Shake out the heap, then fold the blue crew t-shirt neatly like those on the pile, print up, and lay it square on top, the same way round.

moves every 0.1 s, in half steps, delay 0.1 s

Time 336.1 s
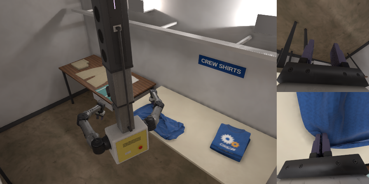C534 R522878747500600500412500452003e532825666 L368866680477597507407476529044e353801602

R494488500500508500500
R490482501500512500500
R488476502500516500500
R486472503500518500500
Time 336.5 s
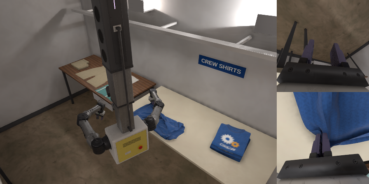C534 R521875747500600500409500458003e532824667 L368867680477597507407476529044e353801602

R485472501500518500500
R485474501500518500500
R485474501500518500500
R488480502500514500500e500486500
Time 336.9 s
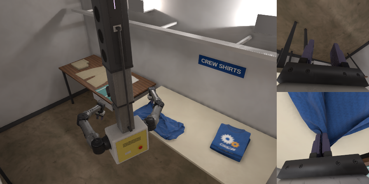C534 R518870748500600500405500469003e532823667 L368866680477597507407476529044e353801602

R492486503500510500500
R498492501
hold
hold
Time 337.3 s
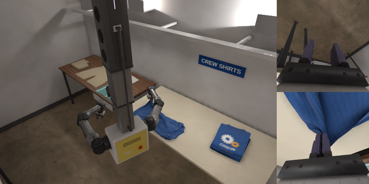C534 R516867748500600500403500477003e531820668 L368866680477597507407476529044e353801602

hold
hold
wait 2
R492494501500508500500
R483488500499514498500
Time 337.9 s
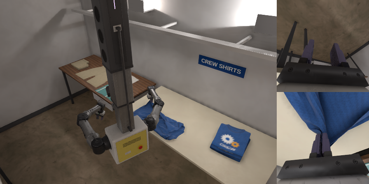C534 R516867748500600500403500477003e531821668 L368867680477597507407476529044e353801602

R472484499499520498500
R470484498499524498500
R467486497497528497500
R466488495497528497500
